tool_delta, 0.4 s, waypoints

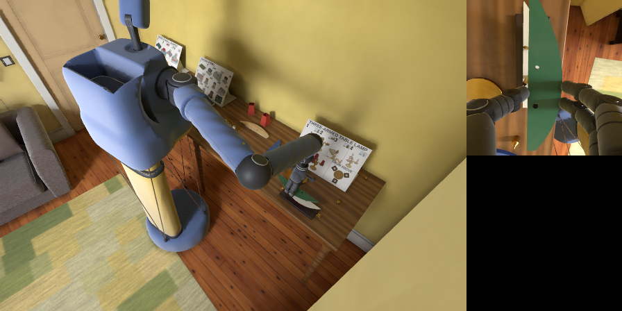R 339 1134 791, -2 100 -2, -71 -3 -71, 50, tips 0 -36 176, 15 36 178, -15 36 178. Base. Camera 2082, 0 74 68, 100 0 0

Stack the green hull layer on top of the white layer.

R528477503500500500485t500517496i500486497m500487497 B500500500
